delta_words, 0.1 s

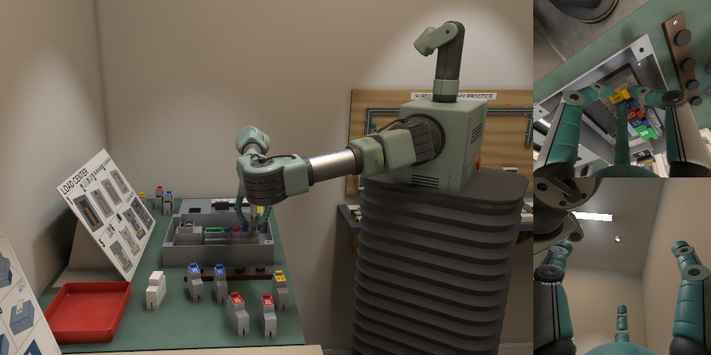R 440 259 1512, -8 -99 -13, -51 -7 85, 142, tips 0 -82 147, 71 41 147, -71 41 147. L -33 506 1230, 1 100 -5, 6 -5 -100, 28, tips 0 21 145, 19 -11 146, -19 -11 146. Base. Camera 604, 0 29 96, 100 -1 0

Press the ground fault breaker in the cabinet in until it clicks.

R near 1t500500500i500500500m500500500 L right 19 up 2 near 3 tipaway 3 open 4t500501500i502499501m498499501 B500500500
